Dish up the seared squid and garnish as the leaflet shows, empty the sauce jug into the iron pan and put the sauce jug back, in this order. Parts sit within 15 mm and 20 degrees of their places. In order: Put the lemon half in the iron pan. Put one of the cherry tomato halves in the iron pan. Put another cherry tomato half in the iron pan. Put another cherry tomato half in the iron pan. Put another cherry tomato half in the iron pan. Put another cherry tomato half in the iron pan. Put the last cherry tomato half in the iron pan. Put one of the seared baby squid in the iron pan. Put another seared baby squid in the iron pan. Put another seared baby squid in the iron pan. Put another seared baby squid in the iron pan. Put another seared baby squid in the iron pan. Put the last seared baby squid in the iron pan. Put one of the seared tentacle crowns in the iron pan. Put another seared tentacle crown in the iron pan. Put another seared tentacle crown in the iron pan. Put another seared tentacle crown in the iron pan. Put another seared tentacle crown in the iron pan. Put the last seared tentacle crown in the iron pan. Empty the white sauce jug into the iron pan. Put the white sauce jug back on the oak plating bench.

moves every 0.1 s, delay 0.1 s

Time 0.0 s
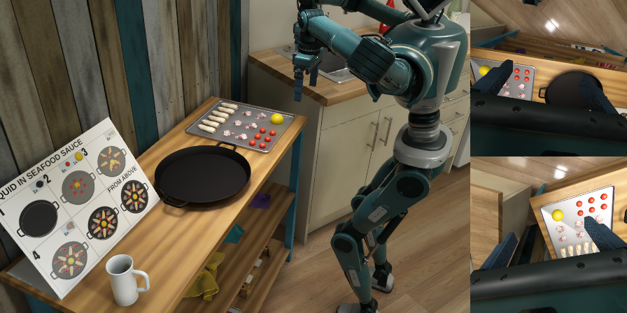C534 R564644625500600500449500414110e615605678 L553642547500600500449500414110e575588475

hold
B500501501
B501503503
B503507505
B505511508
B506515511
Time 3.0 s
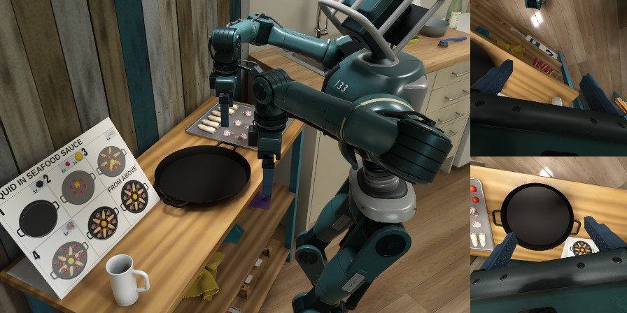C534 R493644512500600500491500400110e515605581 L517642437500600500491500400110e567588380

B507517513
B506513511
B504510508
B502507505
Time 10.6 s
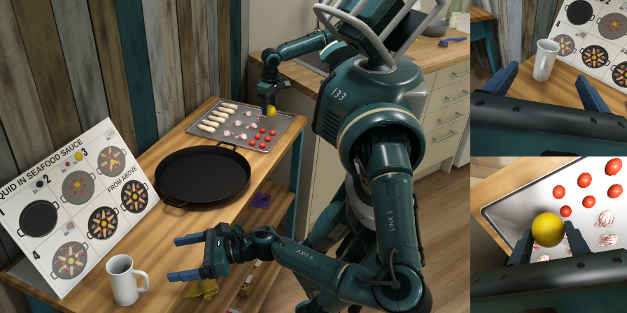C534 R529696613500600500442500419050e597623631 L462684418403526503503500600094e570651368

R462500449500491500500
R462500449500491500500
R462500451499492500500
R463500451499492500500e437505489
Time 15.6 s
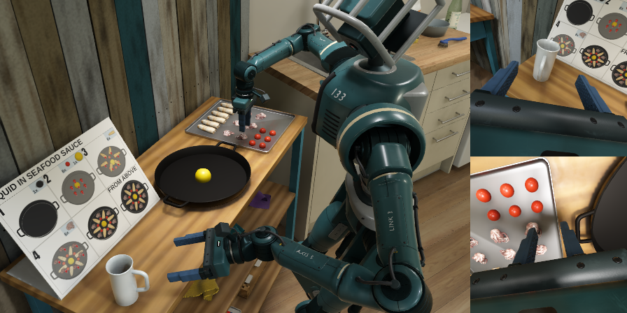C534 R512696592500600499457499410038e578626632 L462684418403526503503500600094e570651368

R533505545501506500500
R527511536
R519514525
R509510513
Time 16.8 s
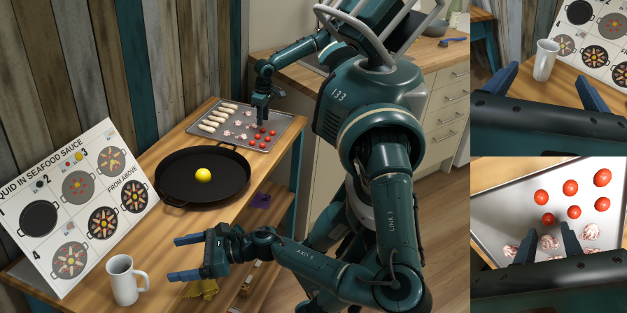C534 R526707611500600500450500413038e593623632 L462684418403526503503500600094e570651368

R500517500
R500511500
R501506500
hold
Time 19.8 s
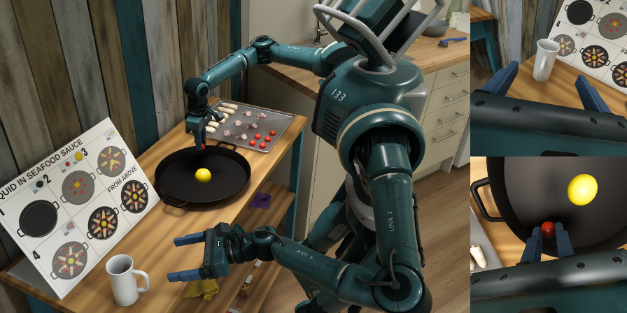C534 R466697552501600500467501406022e521630601 L462684418403526503503500600094e570651368

R469528471
R482534484500499501500
R493532495
R499523501
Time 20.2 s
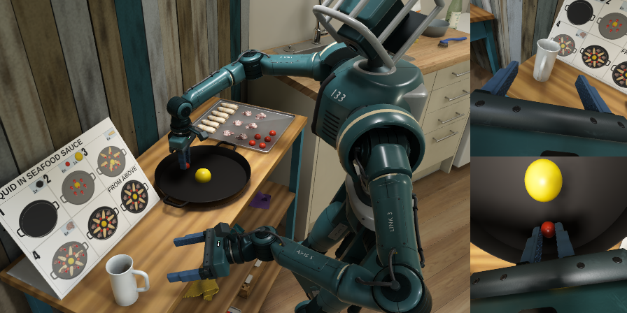C534 R457710543500600500469500405022e514637589 L462684418403526503503500600094e570651368

R500514501500500500512
R501506501500500500500
hold
R500500501
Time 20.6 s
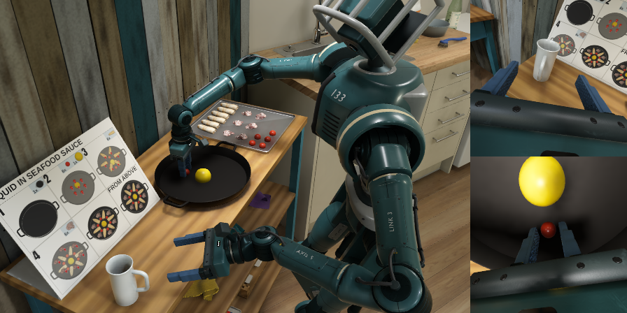C534 R457714543500600500469500405034e515639588 L462684418403526503503500600094e570651368

hold
hold
R500487500
R502474501
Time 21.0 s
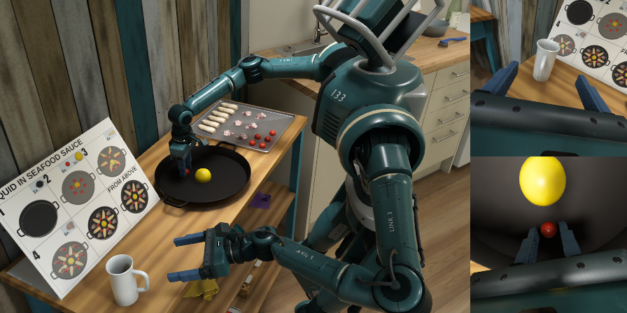C534 R457712543500600500469500405034e515639589 L462684418403526503503500600094e570651368

R509465508e506479517
R519465517500501500500
R531473528500502500500
R539484534500504499500
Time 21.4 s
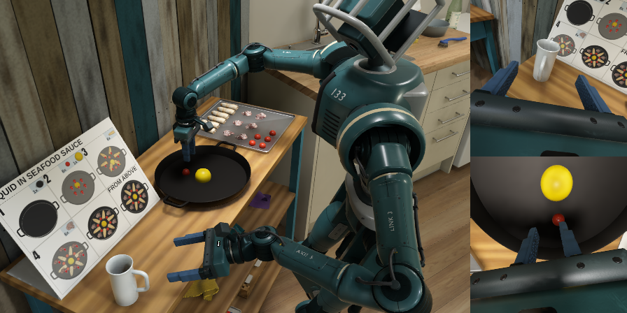C534 R465698550499600500468500405034e521631600 L462684418403526503503500600094e570651368

R542493537500505499500
R544498538500505499503
R545500538500504499500
R544501538500504499500e547495533
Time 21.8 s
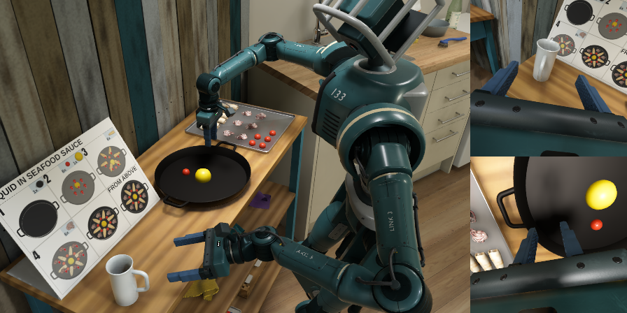C534 R483696567499600500461500408037e538629618 L462684418403526503503500600094e570651368

R543501538500505499500e549495529
R544501539500505499500e553495526
R544501538500504499500
R543501538500504500500
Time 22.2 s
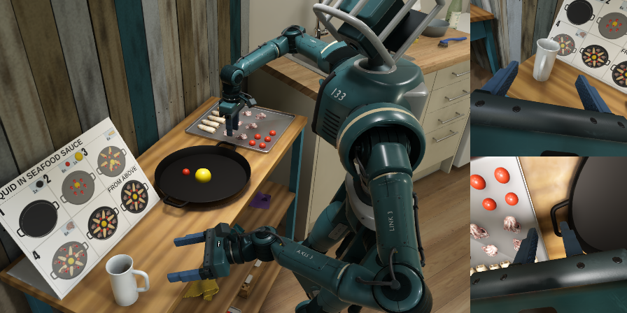C534 R502696583500600500455500411037e561627629 L462684418403526503503500600094e570651368

R542503537500504500500
R539505533500504499500
R531510526
R521514518
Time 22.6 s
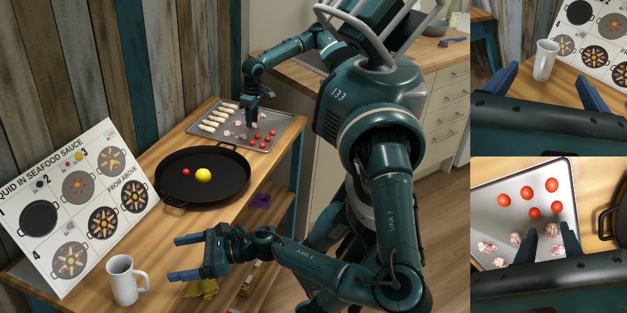C534 R518698598500600500451500413037e583625633 L462684418403526503503500600094e570651368

R511510510
hold
hold
hold
hold
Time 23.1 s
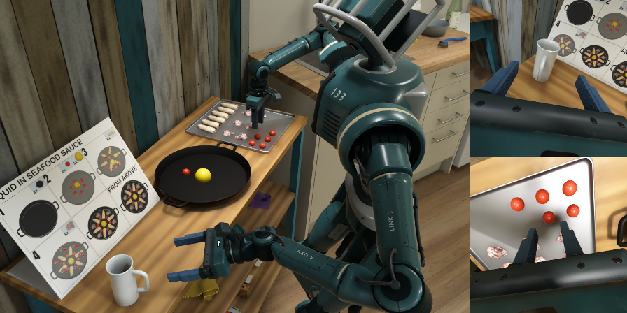C534 R521701600500600500451500413037e586625632 L462684418403526503503500600094e570651368

R500511500
R499522500
R500526501
R500523501
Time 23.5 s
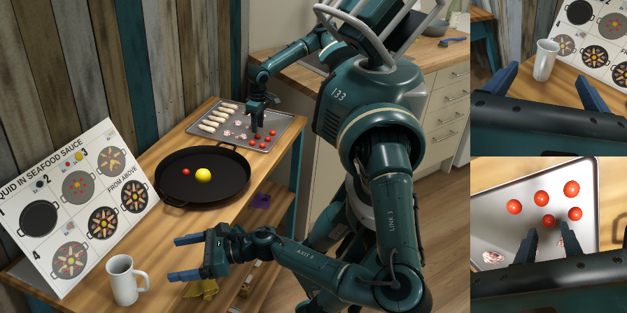C534 R521708600500600500451500413037e583626633 L462684418403526503503500600094e570651368

R500518500
R499511499
R500505500
hold
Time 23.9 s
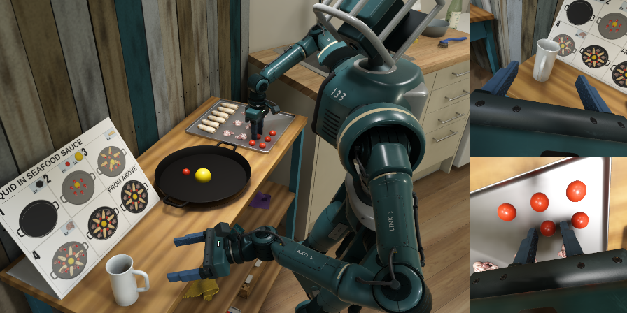C534 R520714600500600500451500413037e581627632 L462684418403526503503500600094e570651368

hold
R500500500500501500483
hold
hold
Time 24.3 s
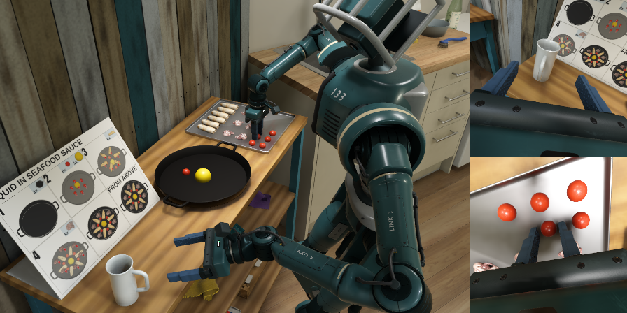C534 R521714600500600500450500413025e581627632 L462684418403526503503500600094e570651368

hold
hold
R500500500500500500495
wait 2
R500487500500500500492
R498472498
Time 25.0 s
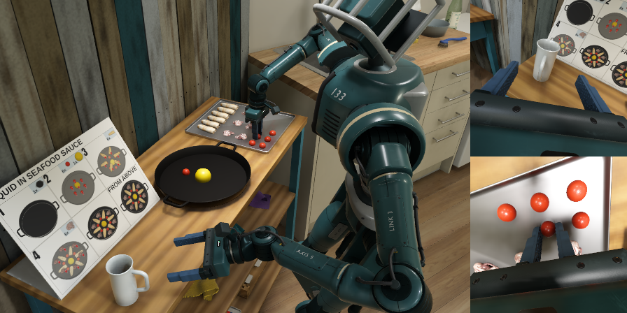C534 R521714600500600500450500413022e582626632 L462684418403526503503500600094e570651368

R489463489500499500500
R479464479500498500500
R467474469500497500500
R459485463500496500500e444502493
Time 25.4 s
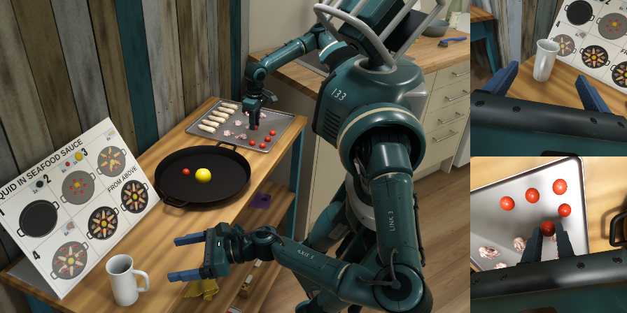C534 R514698594500600500451500413022e575627632 L462684418403526503503500600094e570651368

R455494459500495500500
R455498459500495500500
R456500458500496500500
R456501459500496501500
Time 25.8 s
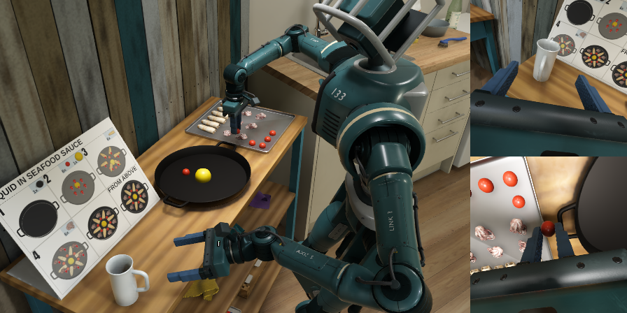C534 R495696576501600500458501409022e548628624 L462684418403526503503500600094e570651368

R455503459500495501500
R456507459499495501500e453505464
R462518464499496501500e461508465
R470529472500498501500e470514468
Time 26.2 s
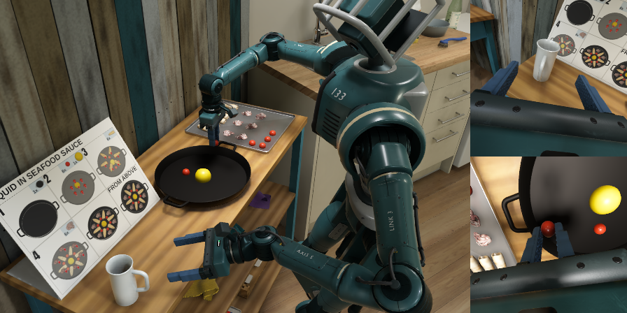C534 R477698558501600500464500407022e528631609 L462684418403526503503500600094e570651368

R482534484e483515479
R493531495
R499523501
R501513501500500500512
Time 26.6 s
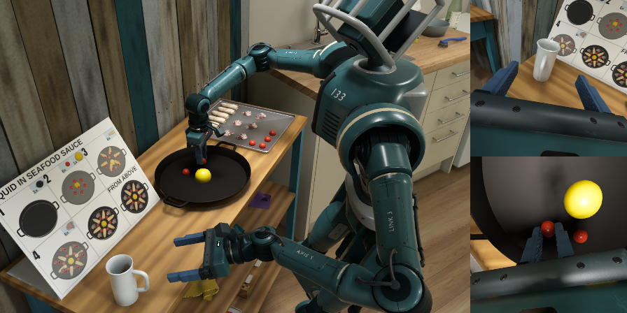C534 R470711552500600500465500406022e523636603 L462684418403526503503500600094e570651368

R501506501500500500500
R500502501
hold
hold
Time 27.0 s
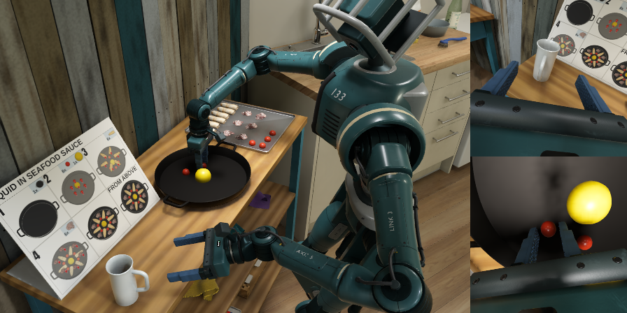C534 R471714553500600500465500406034e523637603 L462684418403526503503500600094e570651368

hold
R500487500
R502474501
R510465507
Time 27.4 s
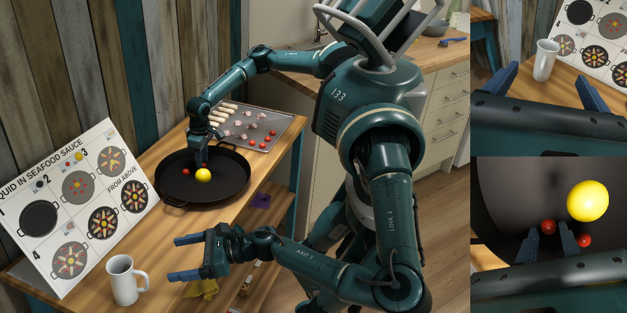C534 R471708553500600500465500406034e524635604 L462684418403526503503500600094e570651368

R521464515
R533473524500502500500
R542484529500504500503
R547493533500504499500e545493534
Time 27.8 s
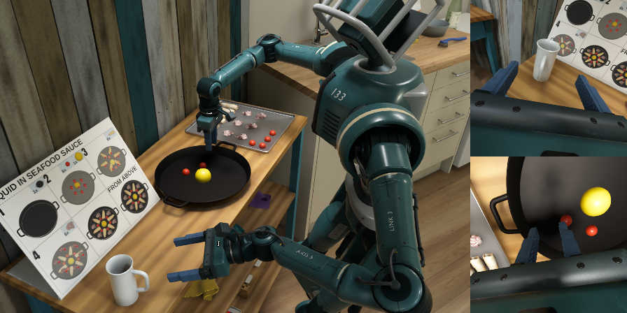C534 R484696562499600500462500408037e536630616 L462684418403526503503500600094e570651368

R547498533500504499500e547493530
R548501534500505499500e552496527
R548501534500505499500e556496524
R548501533500504499500
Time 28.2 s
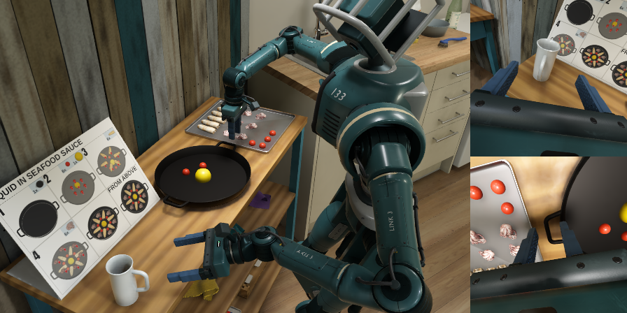C534 R504696577499600500456500410037e558627628 L462684418403526503503500600094e570651368

R548501533500504499500
R546503532500504499500
R542505530500503500500
R533510524500502500500
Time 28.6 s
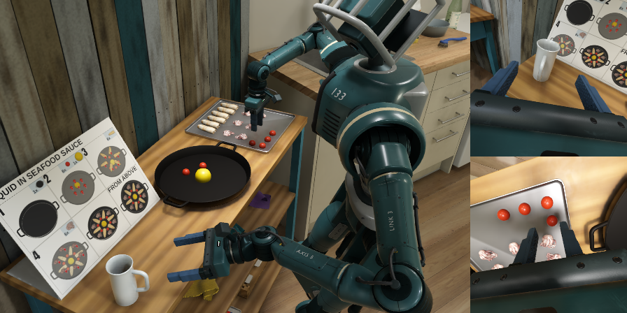C534 R524697591499600500451500413037e585625632 L462684418403526503503500600094e570651368

R524514517
R512510508
hold
hold
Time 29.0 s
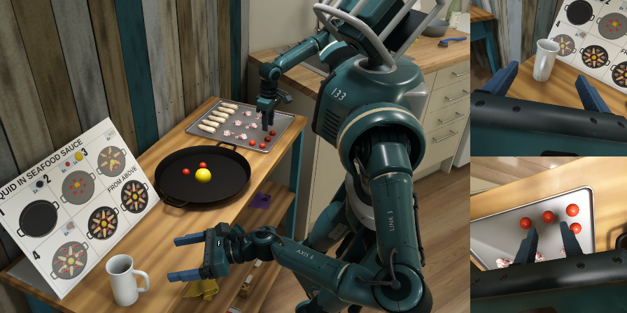C534 R530701596500600500450500413037e593624632 L462684418403526503503500600094e570651368

R500500500
hold
R500506501
R500517501
R501524500
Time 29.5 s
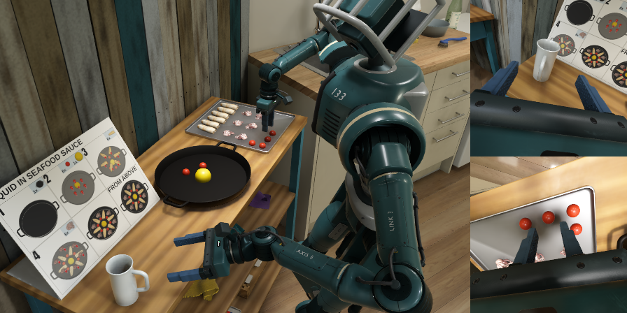C534 R530704596500600500450500413037e592624632 L462684418403526503503500600094e570651368

R500524500
R500520500
R500515500
R500509500
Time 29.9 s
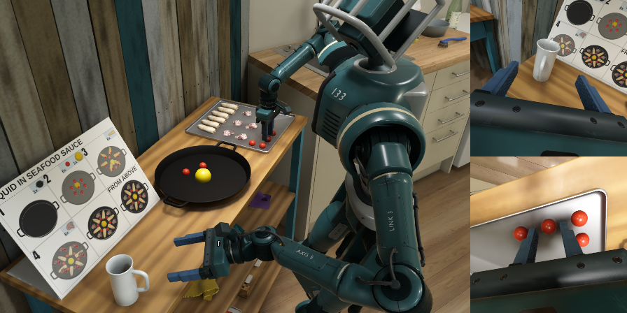C534 R530713596500600500451500413037e588625632 L462684418403526503503500600094e570651368

hold
hold
R500499500500500500483
hold
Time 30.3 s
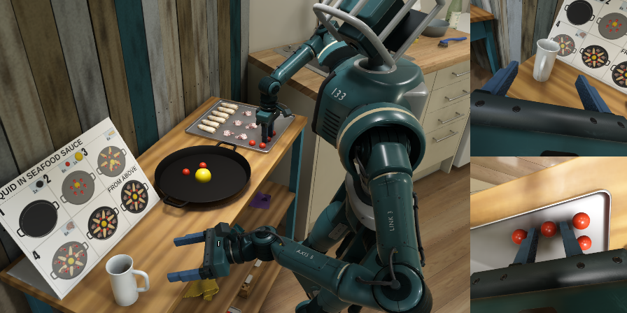C534 R530714596500600500450500413035e587625632 L462684418403526503503500600094e570651368

R500500500
hold
hold
hold
R500486500500500500493
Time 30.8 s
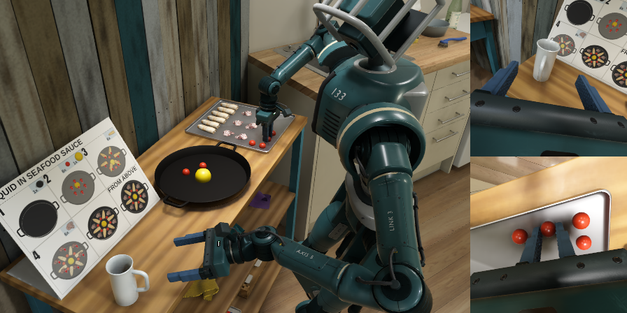C534 R530714596500600500450500413023e587625632 L462684418403526503503500600094e570651368

R498471498
R488463489500500500493
R476464478
R465474468500498499500
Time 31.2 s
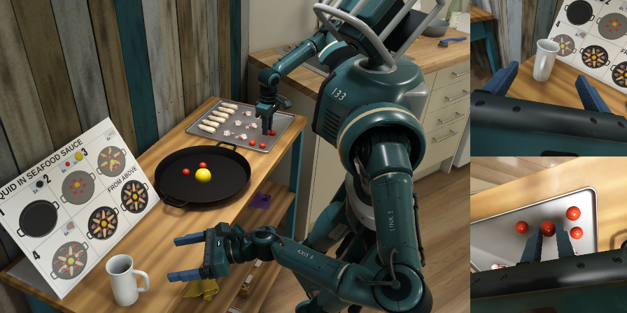C534 R527702593500600500450499413022e585625632 L462684418403526503503500600094e570651368

R458485461500497499500
R454494457500497500500e429504489
R454499457500498501500
R453500457500497501500
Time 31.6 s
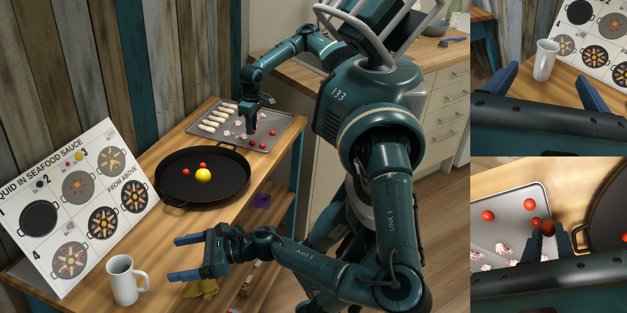C534 R509696576500600500454500411022e556627628 L462684418403526503503500600094e570651368

R455500457500497500500
R454500457500497501500
R454501457500497501500
R454501457499497501500e453501458
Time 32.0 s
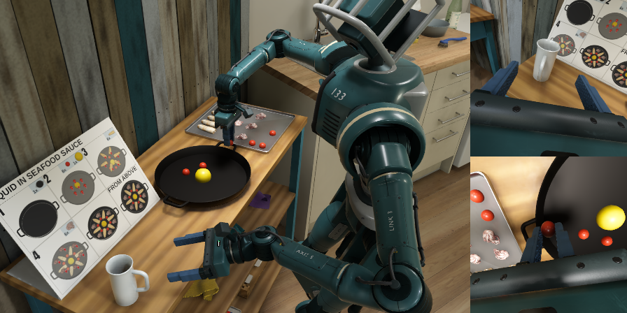C534 R489696557500600500457501410022e532630613 L462684418403526503503500600094e570651368

R454501458499497501500
R454502458500497501500
R455506458500497501500
R460518464
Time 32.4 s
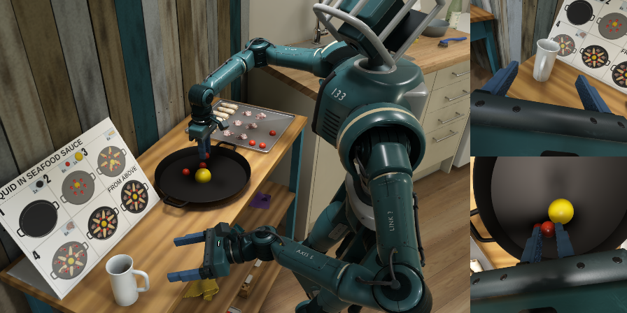C534 R470696538501600500461501408022e515631592 L462684418403526503503500600094e570651368

R467529470
R480534483500499501500
R492532495
R499525501
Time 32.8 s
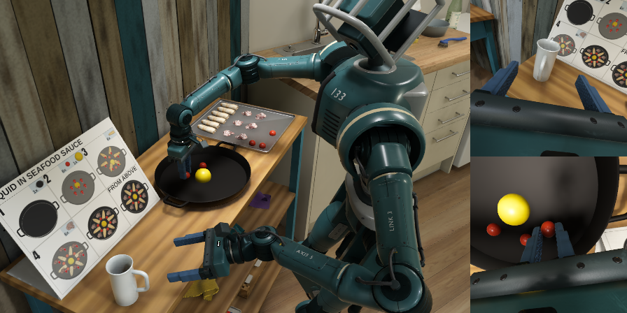C534 R458708526500600500463501407022e510638578 L462684418403526503503500600094e570651368

R500514502500500500512
R500506502
hold
hold
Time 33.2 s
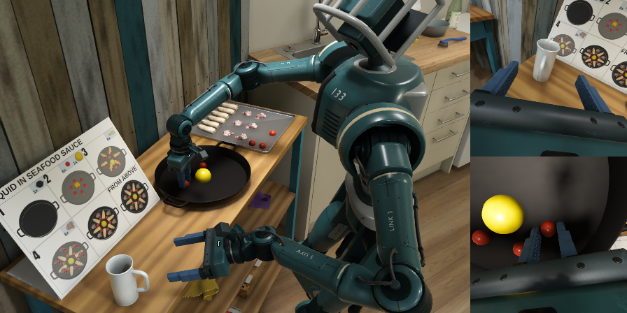C534 R458713527500600500463500407034e511640578 L462684418403526503503500600094e570651368

R500500500
hold
hold
R500488500e499489503
R501475501
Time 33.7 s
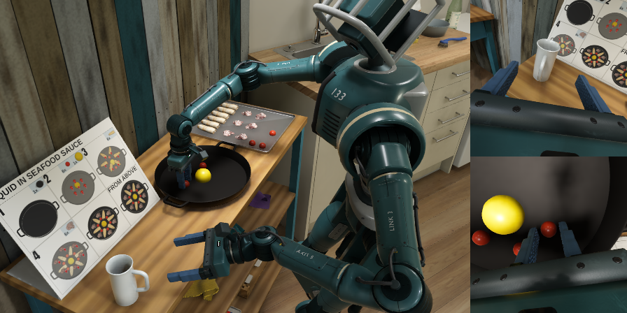C534 R458712527500600500463500407034e511639578 L462684418403526503503500600094e570651368

R508465509
R519464519
R529472530499501500500
R536484537499502500500
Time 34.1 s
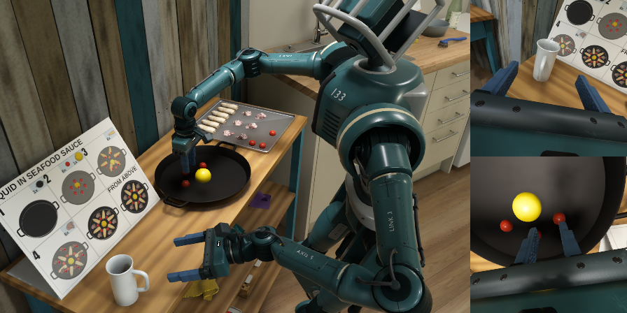C534 R465698534500600500463500407034e515632591 L462684418403526503503500600094e570651368

R540493541500503499500
R542498542e534495544
R541500541500502499500e538493542
R541501541500503500503
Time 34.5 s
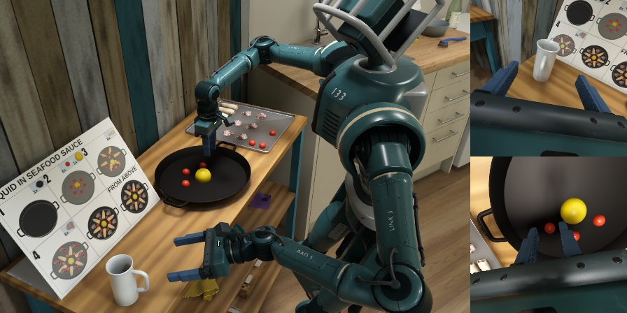C534 R482696552500600500459500409034e529629611 L462684418403526503503500600094e570651368

R542501542500503499500
R542500542500502499500
R541501541500502499500
R542501542500503499500
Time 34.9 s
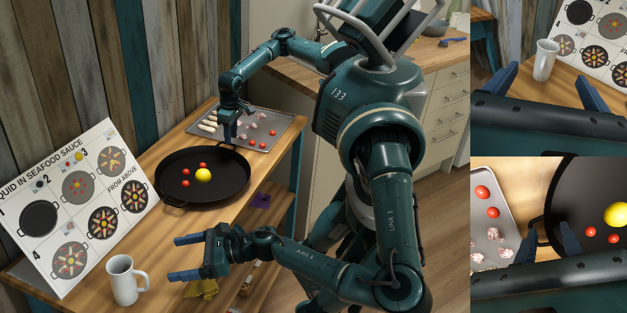C534 R500696570499600499456499410037e551628625 L462684418403526503503500600094e570651368

R541500541501503499500
R541500541501502500500
R541501540500502500500
R541501540500502499500
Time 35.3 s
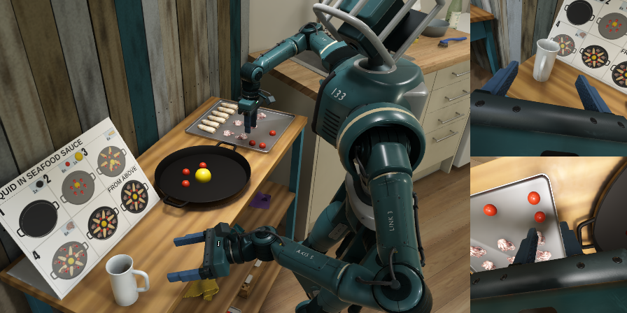C534 R518696588499600500453499412037e578626632 L462684418403526503503500600094e570651368

R539503539500502499500
R536505536500502500500e554495495
R529510529e541497493
R520513521e525499494
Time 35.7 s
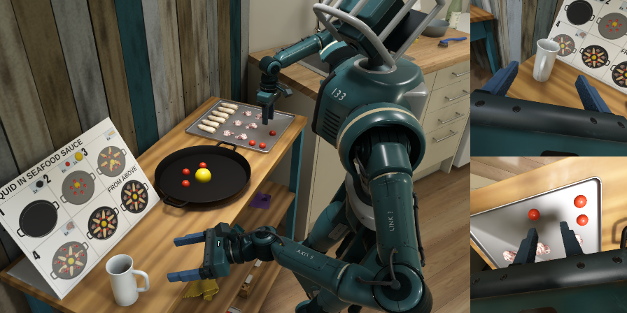C534 R533698604499600500451499413037e601623630 L462684418403526503503500600094e570651368

R510510511e510498497
hold
hold
hold
